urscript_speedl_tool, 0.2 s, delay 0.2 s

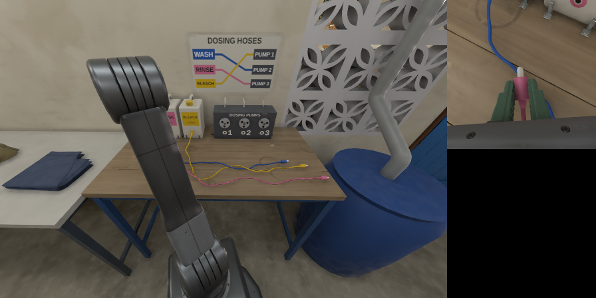R -353 470 658, -30 83 48, 85 0 53, 16. Base. Camera 553, 0 61 79, 100 0 0

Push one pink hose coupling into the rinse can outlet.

speedl(in_tool([0.093, 0.080, 0.115, -0.42, 0.02, 0.61]), a=5)
rq_move(254)
set_base([0.000, 0.000, 0.00])
